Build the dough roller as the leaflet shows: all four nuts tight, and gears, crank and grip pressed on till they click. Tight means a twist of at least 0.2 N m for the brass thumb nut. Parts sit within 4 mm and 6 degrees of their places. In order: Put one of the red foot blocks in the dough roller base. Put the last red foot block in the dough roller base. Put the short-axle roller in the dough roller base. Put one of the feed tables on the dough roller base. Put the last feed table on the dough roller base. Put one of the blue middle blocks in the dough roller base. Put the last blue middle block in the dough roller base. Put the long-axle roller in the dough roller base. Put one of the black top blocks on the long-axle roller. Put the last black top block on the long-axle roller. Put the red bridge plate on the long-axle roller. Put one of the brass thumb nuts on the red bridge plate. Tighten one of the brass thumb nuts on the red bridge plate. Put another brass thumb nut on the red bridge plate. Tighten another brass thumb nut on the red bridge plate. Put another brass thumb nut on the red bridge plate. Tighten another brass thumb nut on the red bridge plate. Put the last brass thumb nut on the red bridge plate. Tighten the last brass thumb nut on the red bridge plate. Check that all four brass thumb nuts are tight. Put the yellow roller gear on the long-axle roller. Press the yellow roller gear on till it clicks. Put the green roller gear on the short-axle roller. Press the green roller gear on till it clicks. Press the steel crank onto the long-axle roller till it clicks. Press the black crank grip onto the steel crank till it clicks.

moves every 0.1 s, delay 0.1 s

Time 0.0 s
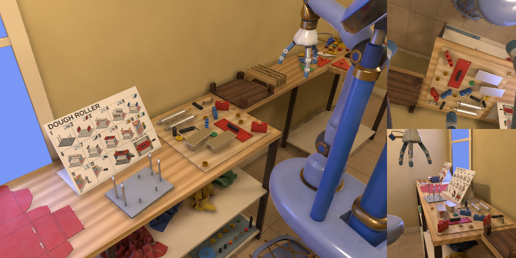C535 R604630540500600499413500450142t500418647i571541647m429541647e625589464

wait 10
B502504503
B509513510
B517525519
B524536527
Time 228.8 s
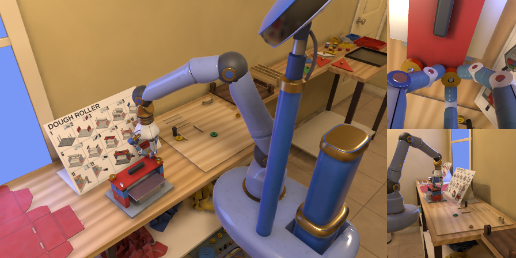C535 R454695481500600500457500590020t500482646i515508645m484508646e526598463

R501500501499556500500
R501500501500556500500
R501500500500556500500e496501489
R500500500500557500500t500508497i490500496m509493495
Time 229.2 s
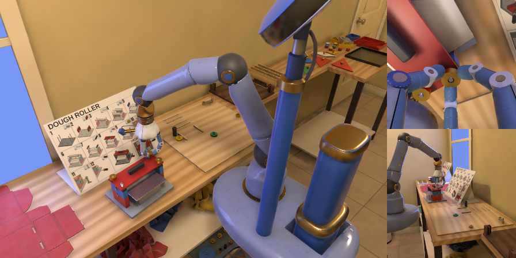C535 R454695481500600500537500593020t500482646i515508645m483508646e526598460

R500500500500557500500
R500500500500556500500
R500500500499554500500
R500500500500546500500
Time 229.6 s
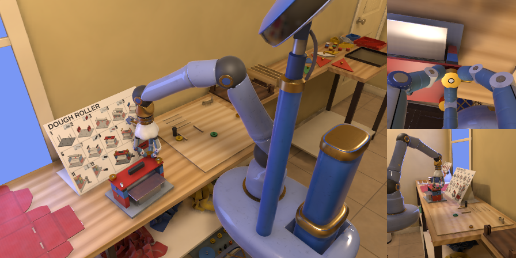C535 R454695482500600500594500534020t500483646i514510645m482508646e524599456

R500500500500534500500
R500500500500518500500
R500500499500506500500i492497497m511493495
hold
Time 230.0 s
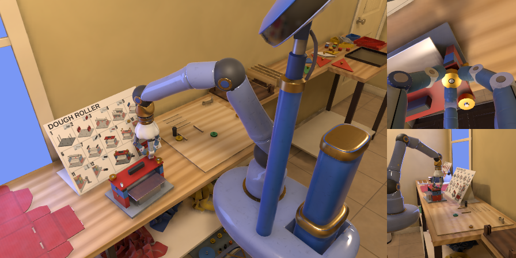C535 R454695482500600500599500483020t500483646i514510645m482509646e523599454

R499500500500500500500
hold
R500499500t500505498i493498497m508494496
R500497499t500501500i498499499m503498499
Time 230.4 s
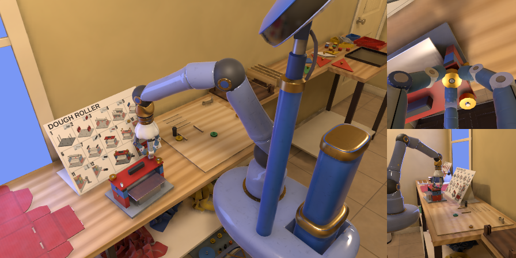C535 R454695482500600500598500482020t500483646i514510645m483509646e523599454

R500495499500498500500t500499500i501500500m499500500
R500494499500487500500t500499500i501501500
R500495500500474500500t500498500i501501500m498501500
R500498500500460500500t500498500i501501500m498502500
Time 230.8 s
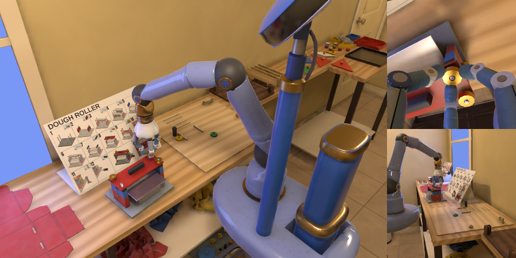C535 R454694481500600500599500490023t500481646i516511646m482509647e524599454

R500499500501449500500t500495500i504502500m496503500
R501499500501444500500t500495500i505502500
R501500500500443500500t500496500
R500500500500443500500m499501500
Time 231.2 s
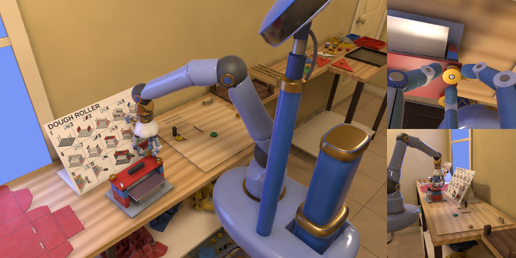C535 R454693481500600501583500556031t500477646i519512646m479512646e525598457

R500500500500444500500t500499500i502500501
R501500500500444500500t500499500
R501500500500444500500
R501499500500444500500
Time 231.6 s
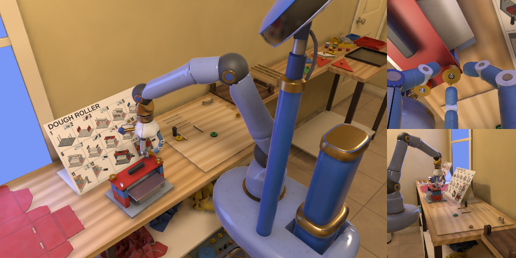C535 R454693481500600500514500599035t500475646i522513647m478513647e526598461

R501499500500444500500
R500500501500444500500
R500500501501444500500
R500500501501444500500
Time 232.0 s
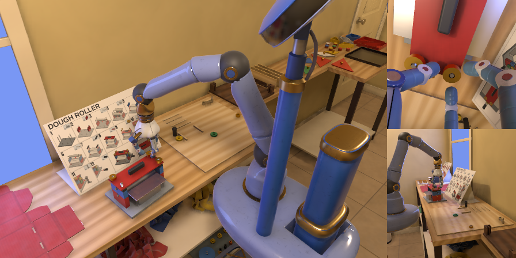C535 R455693481500600500444500583036t500474646i523513647m478513647e527597464

R501500501500444499500
R500500501500443499500
R500500501500443500500
R500500500500443500500
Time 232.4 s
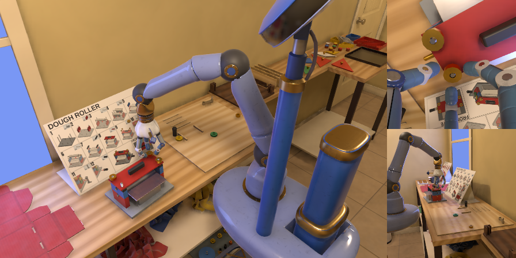C535 R455693482500600500400500504036t500474646i523513647m478513647e528598467

R500500500501444500500
R499500501501444500500e501501503
R500499501500444500500
R500499500500444499500
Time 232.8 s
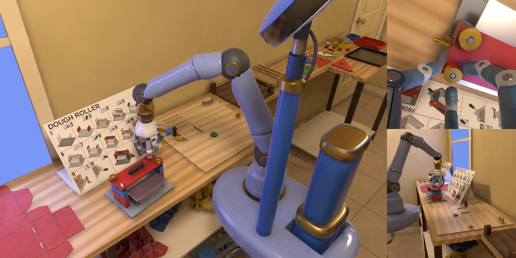C535 R454693482500600500430500428036t500474646i523513647m478513647e529598469

R499500500501444500500
R499500500501443500500
R500500500500444500500
R500500500500444500500
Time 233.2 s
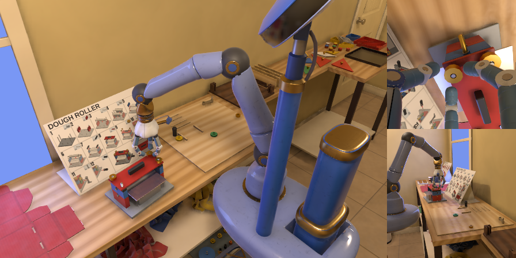C535 R454693482500600500507500400036t500474646i523513647m478513647e529598472

R500500499500444500500
R500501499501443500500
R500502500501445500500t500502500i497498500m502499500
R500503500500455500500t500508500i492496500m507496500
